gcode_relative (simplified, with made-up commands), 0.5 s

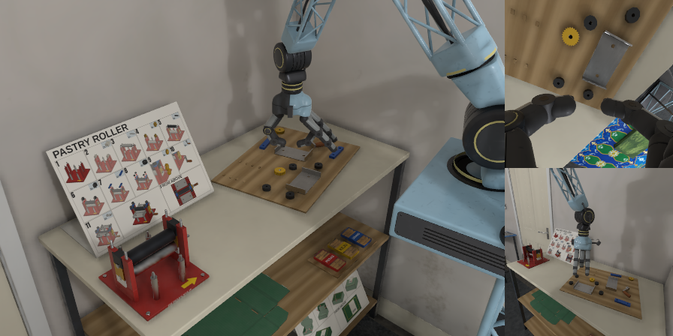R 604 -75 1007, -3 -1 -100, -88 -48 3, 30, tips 0 -28 159, 30 125 157, 0 25 160, -30 124 157. Camera -66 1014 1707, 51 -68 -52, -80 -60 -1

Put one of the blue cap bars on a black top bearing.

G91 G1 X-9.4 Y-122.5 Z-19.7 A0.1 B-0.8 C-11.1 S28.6
